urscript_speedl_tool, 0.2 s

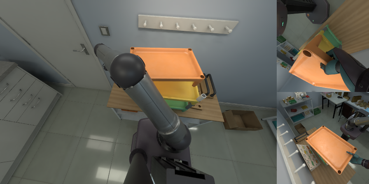R -4 468 432, 100 6 2, -6 100 -4, 0, tips 16 50 120, 20 63 124, 5 63 124, -13 63 121, -27 64 109. Base. Camera 958, 0 88 48, 100 0 0

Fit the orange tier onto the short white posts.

speedl(in_tool([0.011, -0.007, 0.186, 0.02, 0.33, 0.03]), a=5)
rq_move(255)
set_thumb([0.000, 0.000, 0.000])
set_index([0.000, 0.000, 0.000])
set_middle([0.000, 0.000, 0.000])
set_ring([0.000, 0.000, 0.000])
set_little([0.000, 0.000, 0.000])
set_base([0.000, 0.000, 0.00])
